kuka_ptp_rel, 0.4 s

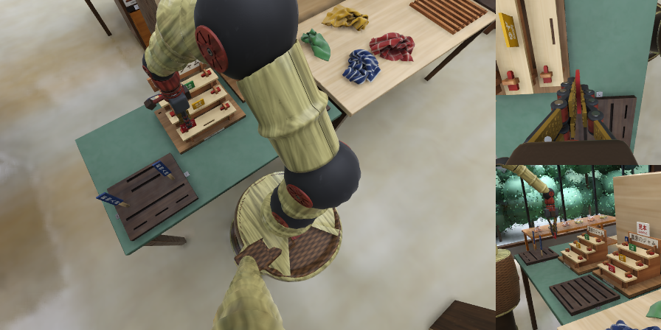R joints -11 2 33 99 1 46 101, 520 102 220, -1 1 -100, -100 0 1, 5. Torso joints 248. Base. Camera 22 161 911, 30 -21 -93, -57 -82 0

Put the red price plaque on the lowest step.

PTP_REL {A1 8.41, A2 8.34, A3 1.54, A4 -5.79, A5 -0.59, A6 -4.16, A7 -8.46}
GRIP(0.0)
